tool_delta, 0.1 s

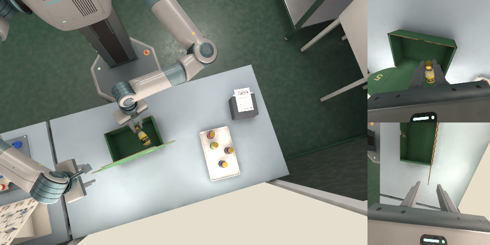R -372 874 -73, -2 100 5, 37 5 -93, 50. L -212 978 124, -2 94 -33, 77 23 60, 23. Base. Camera 1132, 0 99 15, 100 0 0

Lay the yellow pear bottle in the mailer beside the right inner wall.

R500500500 L529432518491490524477 B500500500
